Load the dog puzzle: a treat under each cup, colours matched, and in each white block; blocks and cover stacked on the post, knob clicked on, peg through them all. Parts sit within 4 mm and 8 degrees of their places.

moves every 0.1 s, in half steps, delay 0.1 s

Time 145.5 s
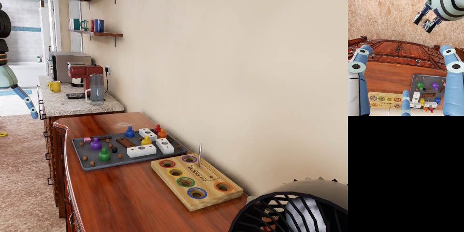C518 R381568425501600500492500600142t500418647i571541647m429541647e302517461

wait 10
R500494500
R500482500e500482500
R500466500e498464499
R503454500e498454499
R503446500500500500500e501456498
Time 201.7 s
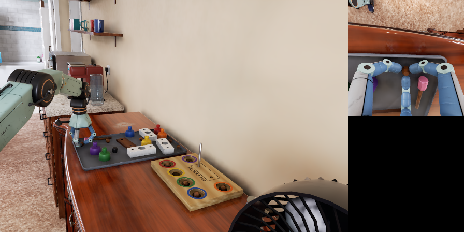C518 R401630524500600500501500600019t500482633i514508633m484509633e396550440

Rt500501500i499500500m501500500
Rt500501499i496498498m504498498
Rt500503497i493496496m506496495
Rt500502498i495497497m505497497
Ri497498498
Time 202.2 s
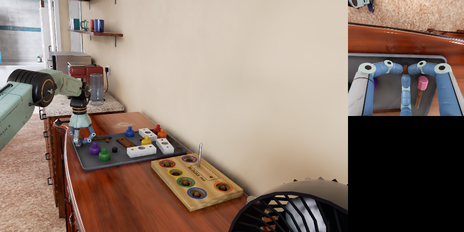C518 R401630524500600500501500600012t500484632i511506632m488507632e396550440

Rt500503499
Rt500503498i496498497m504498497
Rt500504498i495497497m505497497
Ri494497496m506497496
R500494500t500505497i494496495
R502482501i493496495m507496495
R503462500
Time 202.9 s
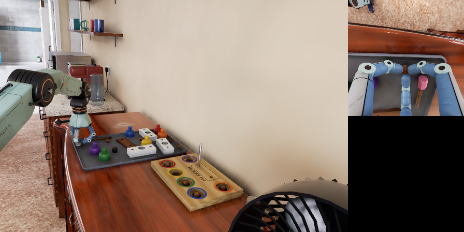C518 R401629524500600500501500600012t500484632i511506632m488507632e396550440

R508440496
R532430484
R568438466
R596456449
R607480440
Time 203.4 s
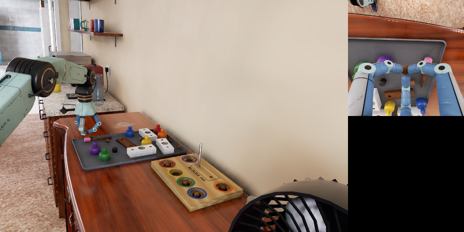C518 R411614519500600501501499600012t500484632i511506632m488507632e400541435

R611496438
R613500440
R613500440
R610500440
R613500440
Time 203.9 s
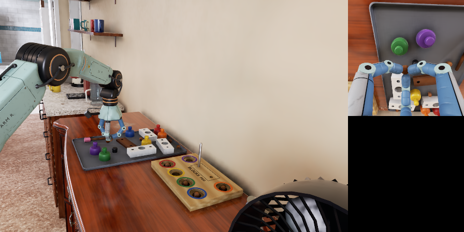C518 R442613502500600501501499600012t500484632i511506632m488507632e414530424

R613500440
R614500438
R611500438
R613500440
R613500440
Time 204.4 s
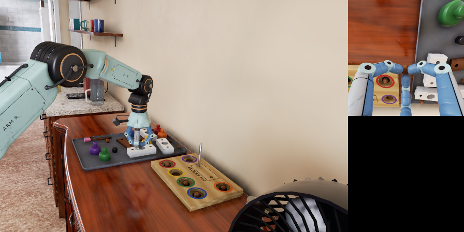C518 R473613485500600500501500600012t500484632i511506632m488507632e428528415

R613502440
R613502440
R601508446
R584522455
R557532468
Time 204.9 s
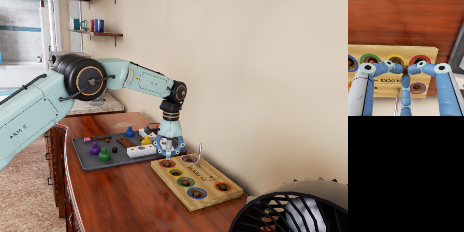C518 R502614470500600500501500600012t500484632i511506632m488507632e442534409

R526534485
R508526496
R500512500
R500504500
hold
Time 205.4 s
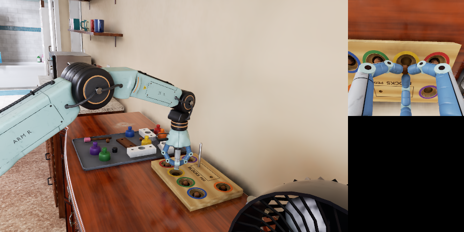C518 R508620467500600500501500600012t500484632i511506632m488507632e447539408

hold
R500516503
R501532506
R500536503i493495495m506495496
R500526503
R500514500
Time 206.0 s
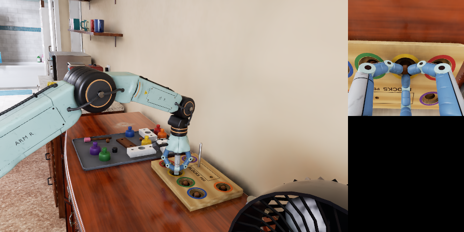C518 R508626467500600500501500600012t500484632i511506632m488506632e448541409

hold
hold
R500500500
Rt500504497i495496496m505497497
Rt500501499i498499499m502499499
Rt500499500i501501500m499501500
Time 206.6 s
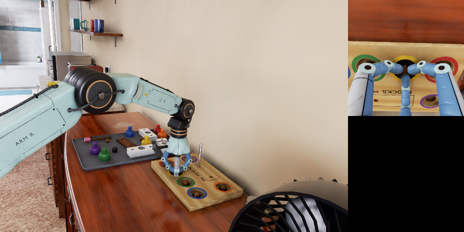C518 R508627467501600500501500600012t500484632i511506632m488506632e448542409

Rt500497500i503502500m497502500
Rt500494500i505503500m495503500
Ri507504500m494504500
Ri506503501
Rt500499501
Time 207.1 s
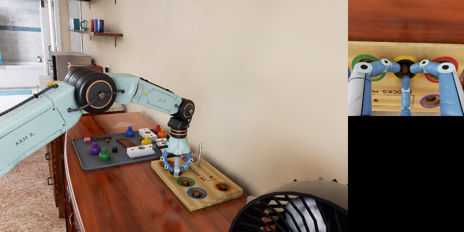C518 R508627467501600500501500600024t500479632i516509632m483509632e448542409

Rm498501501
R500498500
R500496500m499501501
R500492500
R500490500
hold
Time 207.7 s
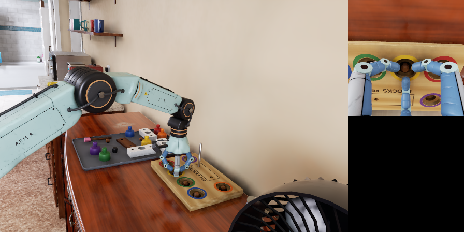C518 R508627467501600500501500600028t500478633i519510632m481511633e448542409

hold
hold
R500478500t500498500i502502500m498501500
R500456500
R500452500
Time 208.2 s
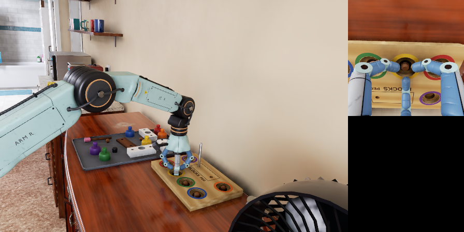C518 R508624467500600500501500600028t500478633i519511633m481511633e448541409

R500462500
R500478500
hold
hold
hold
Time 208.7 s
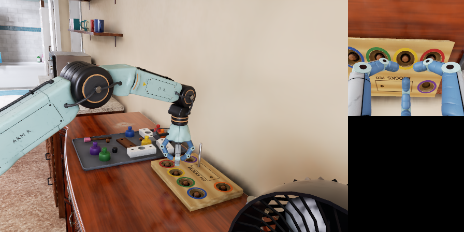C518 R508616467501600500501500600032t500476633i521512633m479512633e447538408

B500501500
B499505500
B498509500
B497514500
B496519500
R500500503 B496523500
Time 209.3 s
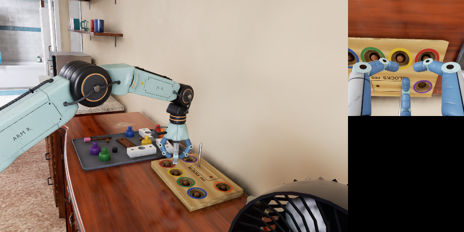C518 R506616471500600500501500600032t500476633i521512633m479512633e445538411

B495526500
B494529500
B494532500
B493534500
B493536500
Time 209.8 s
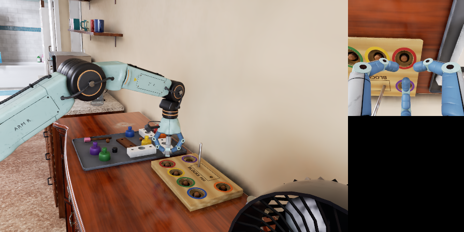C518 R498616486501600500501500600032t500476633i521512633m479512633e438539425

B493537500
B493537500
B493536500
B493535500
B493534499
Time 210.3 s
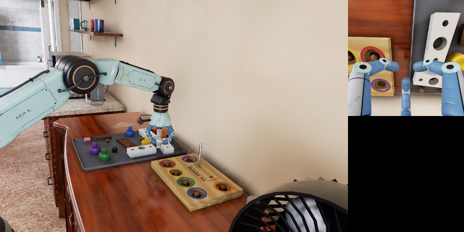C518 R489616504501600500501500600032t500476633i521512633m479512633e429539443

B493532499
B494528500
B495525500
B496521500
B497517500
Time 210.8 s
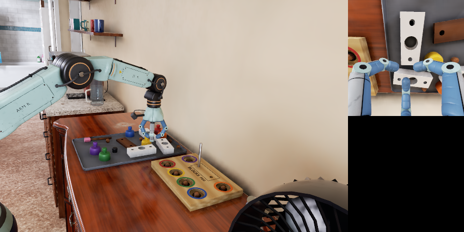C518 R481616518501600500501500600032t500476633i521512633m479512633e421539458

B498512500
B499507500
B499503500
hold
hold
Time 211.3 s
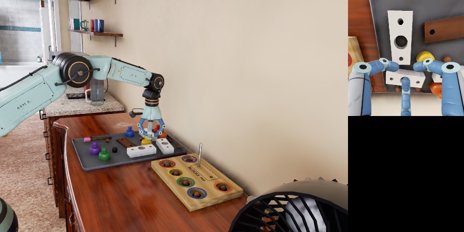C518 R479616523501600500501500600032t500476633i521512633m479512633e418539463

hold
hold
R499490502
R493478502
R472476507500498500500
R448480516500492500500
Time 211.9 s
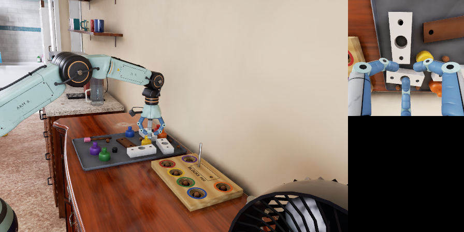C518 R479613523501600500501500600032t500476633i521512633m479512633e417538463

R421492526500482500500
R402504531500472500500
R392510531499464502500
R390510533499462502500
R393512532500462503500
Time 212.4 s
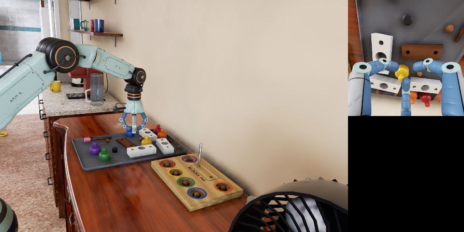C518 R457612529501600500481500598032t500476633i521512633m479512633e406527464

R397514530500464503500
R410514527500472500500
R428514523500480500500
R454518515500488503500
R477520508
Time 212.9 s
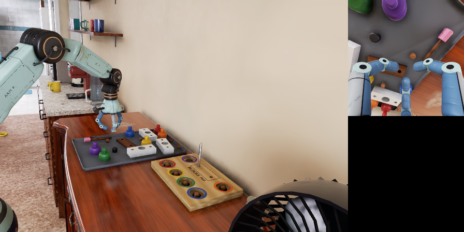C518 R431616537501600500453501588032t500476633i521512633m479512633e394521466

R492512501500500500500
R497504500
hold
hold
R500516500
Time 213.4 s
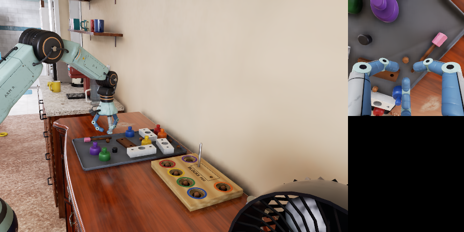C518 R427619538500600500451500587032t500476633i521512633m479512633e393522467

R500534500
R501542498
R503540500
R500534500
R500526500
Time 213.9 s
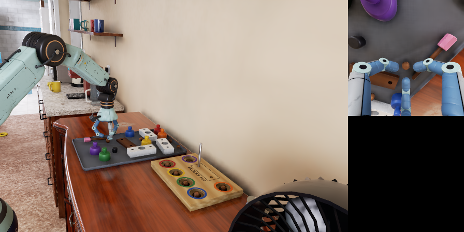C518 R428627538500600500451500587032t500476633i521512633m479512633e395525470

hold
R500504500
hold
hold
Rt500506500i491495500m504497500
hold
